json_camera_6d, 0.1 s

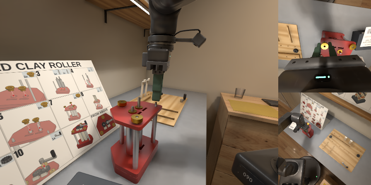R 51 8 360, -4 96 27, -28 25 -93, 25. Base. Camera 291, 4 -96 -28
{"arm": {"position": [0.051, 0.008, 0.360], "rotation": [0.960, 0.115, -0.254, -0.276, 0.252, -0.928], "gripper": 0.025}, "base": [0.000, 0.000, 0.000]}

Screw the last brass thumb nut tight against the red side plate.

{"arm": {"position": [0.051, 0.008, 0.360], "rotation": [0.960, 0.123, -0.252, -0.276, 0.254, -0.927], "gripper": 0.001}, "base": [0.000, 0.000, 0.000]}
